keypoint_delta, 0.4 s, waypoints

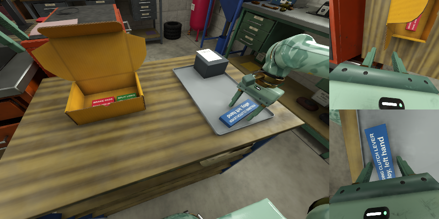R 286 358 296, -18 98 -11, -54 -1 84, 68. L -412 145 374, 14 95 29, 27 24 -93, 45. Base. Head -16 50. Camera 379, 0 77 64, 100 0 0

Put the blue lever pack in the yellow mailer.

R500502500488500519513500480 L500500500 B500500500 E501500
